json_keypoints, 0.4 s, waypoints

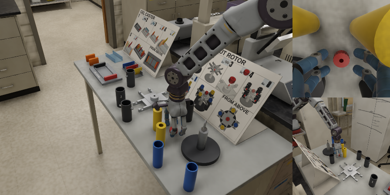R 425 -598 28, 0 0 -100, -30 -95 0, 46, tips 18 -31 147, 18 31 147, -18 31 147, -18 -31 147. Base. Camera 873 -48 680, -41 -70 -58, -86 50 0
{"arm": {"points": [425.2, -597.6, 148.4, 435.0, -566.1, 28.3, 414.8, -629.2, 28.4], "thumb": [18.5, -31.4, 147.0], "index": [18.4, 30.9, 146.7], "middle": [-18.4, 30.9, 146.7], "ring": [-18.4, -30.9, 146.7]}, "base": [0.0, 0.0, 0.000]}

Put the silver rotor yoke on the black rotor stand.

{"arm": {"points": [425.0, -597.2, 136.2, 434.9, -565.9, 16.1, 414.8, -629.0, 16.3], "index": [18.4, 30.9, 147.1], "middle": [-18.4, 30.9, 147.1], "ring": [-18.4, -30.9, 147.1]}}
